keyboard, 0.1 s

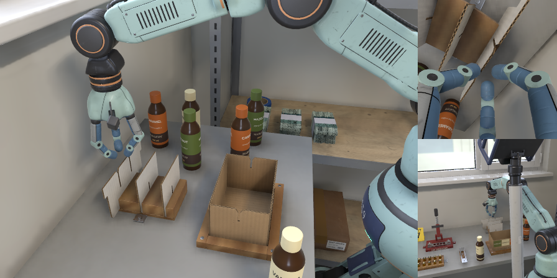R -199 416 614, 0 100 0, -98 1 22, 16, tips 0 -19 146, 13 7 145, -13 8 145. Base. Camera 1399, -1 54 84, 100 1 0

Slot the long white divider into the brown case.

> f1 z3
